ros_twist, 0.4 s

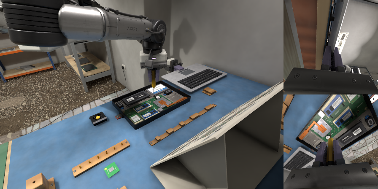R 544 -140 138, 0 0 -100, -96 -27 0, 16. L 639 231 12, 75 -66 0, 0 0 100, 5. Base. Camera 659 -672 406, -26 80 -54, 96 26 -7

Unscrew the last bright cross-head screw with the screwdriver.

right_twist: {linear: {x: 0.003, y: 0.001, z: -0.012}, angular: {x: 0.00, y: 0.00, z: 1.29}}
right_gripper: {position: 0.000}
left_twist: {linear: {x: 0.000, y: 0.000, z: 0.000}, angular: {x: 0.00, y: 0.00, z: 0.00}}
left_gripper: {position: 0.000}
cmd_vel: {linear: {x: 0.000, y: 0.000}, angular: {z: 0.000}}
